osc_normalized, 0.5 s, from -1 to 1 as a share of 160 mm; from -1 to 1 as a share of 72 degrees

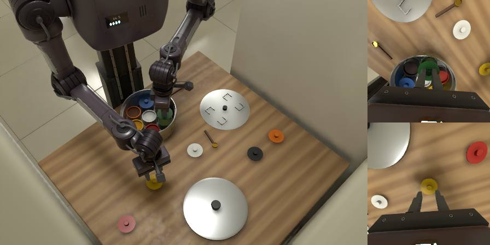R 411 -86 929, 0 -1 -100, 0 -100 1, 34. L 220 53 963, 0 0 -100, 84 -55 0, 14. Base. Camera 907 -237 2016, -48 26 -84, 47 88 0

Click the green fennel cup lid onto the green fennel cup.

[-0.002, -0.011, -0.260, 0.000, 0.000, 0.000, 0.39, 0.004, 0.000, -0.225, 0.000, 0.000, 0.000, 1.00, 0.000, 0.000, 0.000]
